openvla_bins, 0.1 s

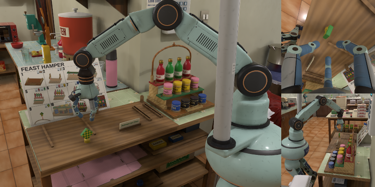R -222 91 1032, -3 92 40, -55 -35 76, 48, tips 0 -32 147, 27 16 147, -28 16 147. Base. Camera 634, 3 -92 -40

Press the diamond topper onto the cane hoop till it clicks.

125 134 128 128 129 128 87 128 128 128 128 128 128 128 128 128 128 128 128
